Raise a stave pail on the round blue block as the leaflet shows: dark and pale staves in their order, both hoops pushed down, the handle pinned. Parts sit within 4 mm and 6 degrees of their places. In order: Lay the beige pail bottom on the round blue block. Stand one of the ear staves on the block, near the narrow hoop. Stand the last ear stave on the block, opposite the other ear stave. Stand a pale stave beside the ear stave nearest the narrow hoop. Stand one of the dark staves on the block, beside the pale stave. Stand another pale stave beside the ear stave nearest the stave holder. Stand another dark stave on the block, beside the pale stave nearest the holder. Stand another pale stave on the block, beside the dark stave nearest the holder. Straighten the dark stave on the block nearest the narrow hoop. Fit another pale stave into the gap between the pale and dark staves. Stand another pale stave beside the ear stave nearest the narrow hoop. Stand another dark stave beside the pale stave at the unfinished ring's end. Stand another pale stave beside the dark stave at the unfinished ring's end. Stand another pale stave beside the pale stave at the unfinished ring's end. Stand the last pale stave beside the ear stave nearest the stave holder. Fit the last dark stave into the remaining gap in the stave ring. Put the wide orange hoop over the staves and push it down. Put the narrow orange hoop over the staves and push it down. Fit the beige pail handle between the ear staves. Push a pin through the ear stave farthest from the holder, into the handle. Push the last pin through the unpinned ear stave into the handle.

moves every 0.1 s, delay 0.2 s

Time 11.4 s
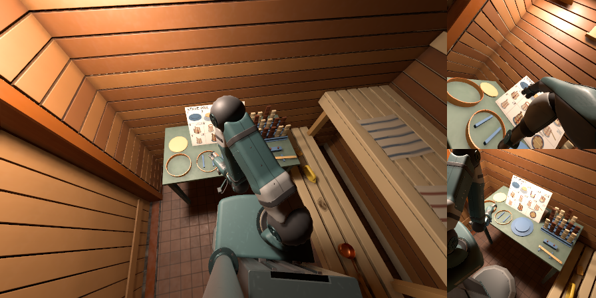C559 R491694339471588539455452575096t515488623i521606624m504606625e506578324 E504559

hold
Rt500499499i500502499
Rt500492497i500509496m500505498
Rt499485492i500517490m500513493
Rt500480487i500523484m500519487
Rt501483487m500518486
Rt499490491i500511490
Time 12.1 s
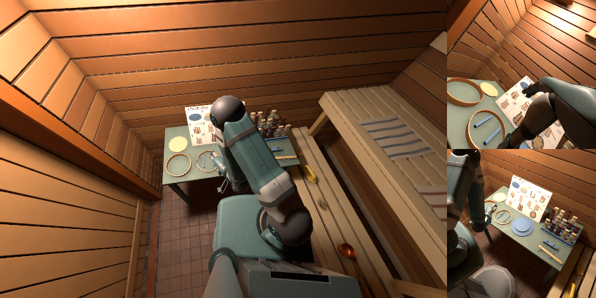C559 R491694339471588539455452575096t515481620i521611622m504611623e506578324 E504559

Rt500495494i500504494m500507494
Rt500498497
Ri500500499
Rt500500501i500499502
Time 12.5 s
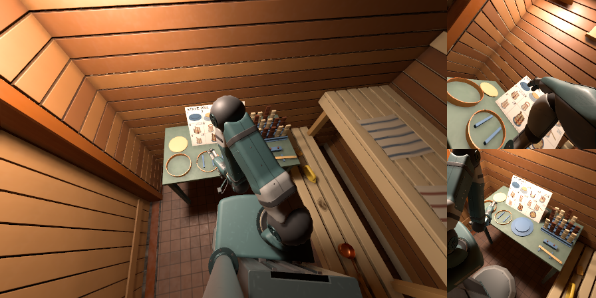C559 R491694339471588539455452575096t515465608i521629608m504629609e506578324 E504559

Rt500505506i501494507m501496504
Rt501512511i502486513m502488510
Rt502519514i502479515m502484513
Rt501519511i502485510m502484512
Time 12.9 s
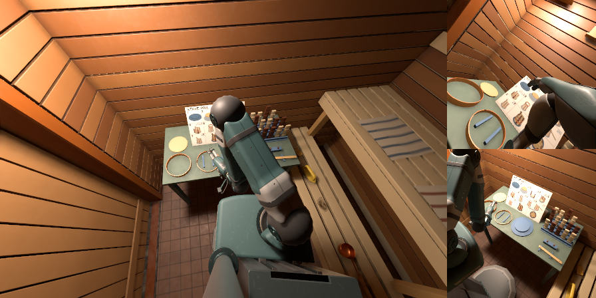C559 R491694339471588539455452575096t515465608i521628609m504630609e506578324 E504559

Ri501488506m501485509
Rt499507503m500490505
hold
Rt499505502i500498501m500497500
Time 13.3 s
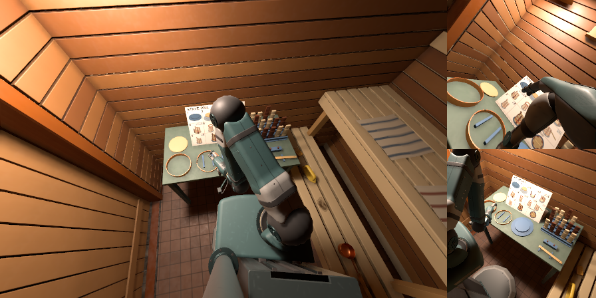C559 R491694339471588539455452575096t517485622i524609623m506612623e506578324 E504559

R505500503500502500500t499512502i500487502m500488500
R512500508499504499500i500485501
R524499517498508499500t500513500m500488500
R539499527497514498500t500509499i500491499m500488500
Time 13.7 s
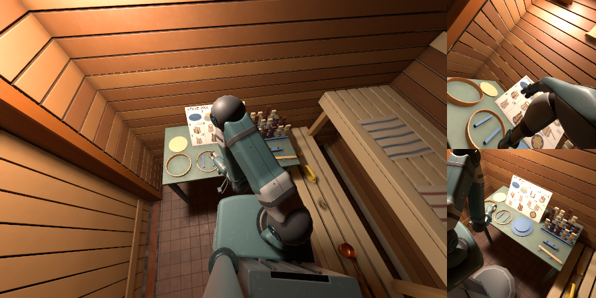C559 R492694340472588539456452576096t515492624i524603625m506603625e507578325 E504559

R551499534496517498500t500509500i500489500m500488500
R559498536495519497500t500512500i500488500m500488500
R565498533495520497500t500513500i500488500m500488500
R569498527495520498500i500488500m500488500
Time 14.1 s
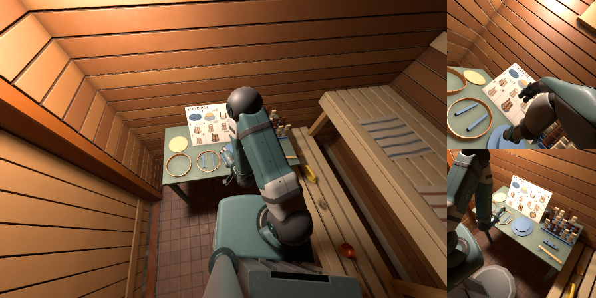C559 R507694350481590539469457585066t515506624i524586625m506587626e520574329 E504559

R573499519494520498500t500509500i500488500m500488500
R575499512494520499500t500509500i500488500m500488500
R576499505495520499500t500510500i500488500m500487500
R576499498495520499500t500511500i500495500m500492500
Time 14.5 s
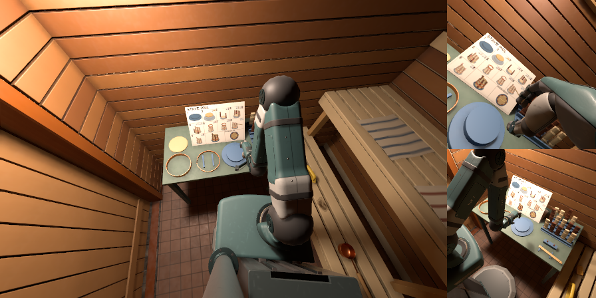C559 R536693362495594535495465594038t515518624i524571625m506573626e542567330 E504559

R576499492494520500500t500511500i500494500m500494500
R576499487494520500500t500504499i500496499m500497499
R575499481494520500500t501513495i499490497m500491496
R573500475494520501500t500505499i499497499m500497499
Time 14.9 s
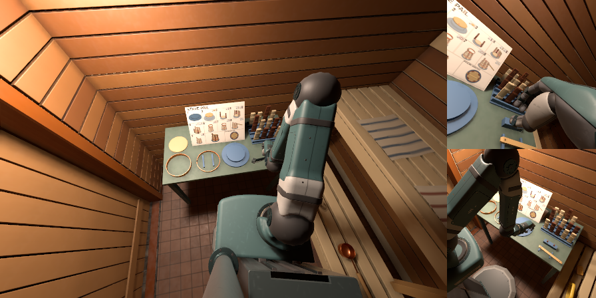C559 R567693362504596527524473593016t515531625i524561626m506561626e563562326 E504559

R571499469495520501500t501512497i499496499m500495498
R568499464495520502500t501515495i499494498m499494498
R565500459495520502500t500497501i500502501m500501501
R562499454495520502500t499492503i501504501m500505502
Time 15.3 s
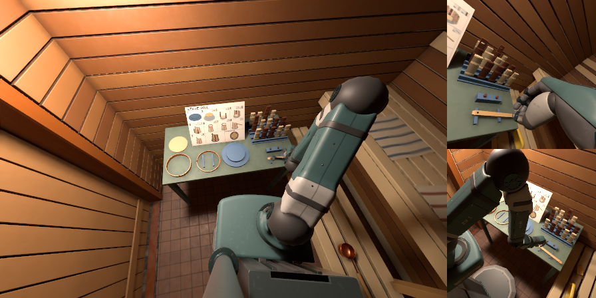C559 R598693353508598517551481584000t516540622i523555624m506555624e581559316 E504559

R558499453496519503500t499491503
R553500454496517503500i501503501
R541500462497513502500
R528499474498509501500
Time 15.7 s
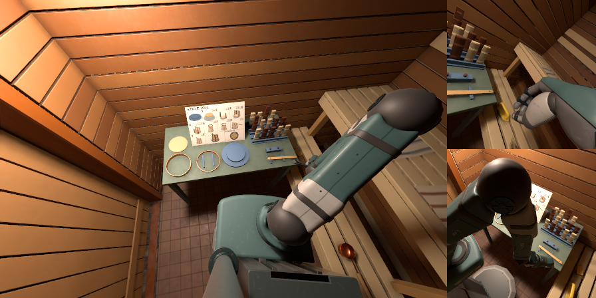C559 R623693335507599508574489566005t515537624i524557625m506557625e594556302 E504559

R516499485
R507500493499502500500
hold
hold
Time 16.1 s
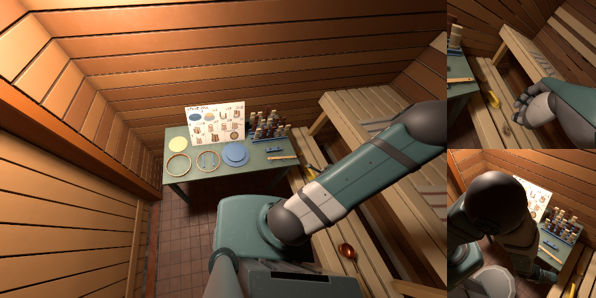C559 R636693324505600504583493556008t515536624i524559625m506558625e600555295 E504559

hold
hold
hold
B500500504
B500500510
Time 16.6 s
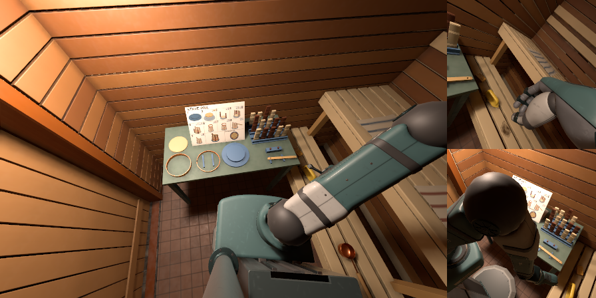C559 R637693323505600504583493555008t515536624i524559625m506558625e600555294 E504559

B500500517
B500500524
B500500531
B500500537
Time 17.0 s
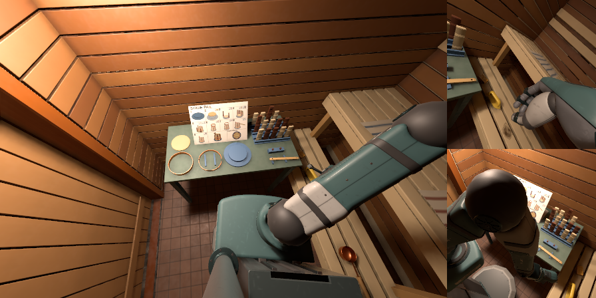C559 R637693323505600504583493555008t515536624i524559625m506558625e601555294 E504559

B500500542
B500500548
R499500501 B500500553
B500500559
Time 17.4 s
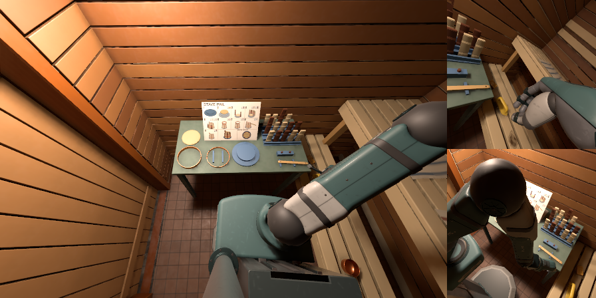C559 R637693323505600504583493555008t515536624i524559625m506558625e601555293 E504559

B500500563
B500500568
B500500571
B500500574
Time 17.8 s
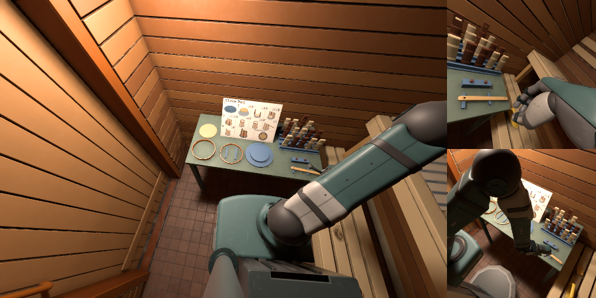C559 R636693323505600504583493555008t515536624i524559625m506558625e601555293 E504559

B500500577
B500500579
B500500581
B500500583
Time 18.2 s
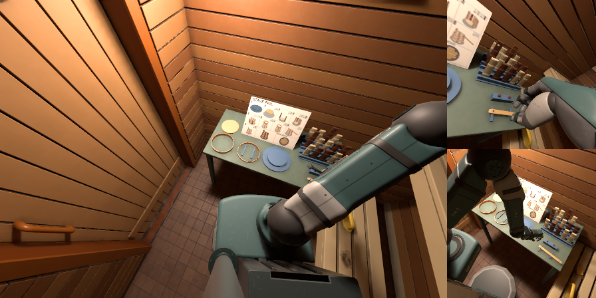C559 R636693323505600504583493555008t515536624i524559625m506558625e602555292 E504559

B500500584
B500500584
B500500583
B500500582
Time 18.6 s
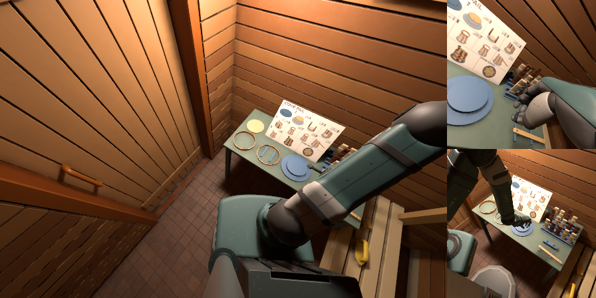C559 R636693323505600504583493555008t515536624i524559625m506558625e602555292 E504559

B500500582
B500500579
B500500577
B500500573
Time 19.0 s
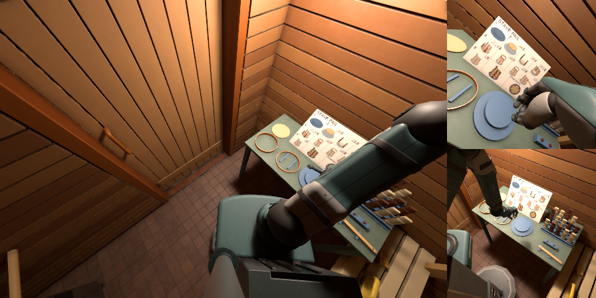C559 R636693323505600504583493555008t515536624i524559625m506558625e600555294 E504559

B500500570
B500500566
B500500562
B500500557
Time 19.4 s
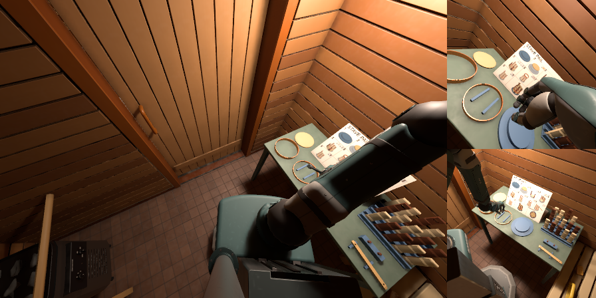C559 R636693323505600504583493555008t515536624i524559625m506558625e601555293 E504559

B500500551
B500500546
B500500540
R500500500 B500500534
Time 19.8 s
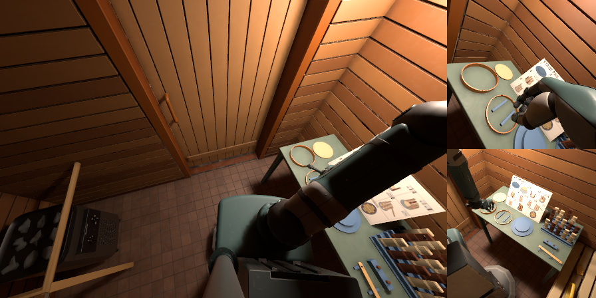C559 R636693323505600504583493555008t515536624i524559625m506558625e601555293 E504559

B500500528
B500500522
B500500515
R501500499 B500500508
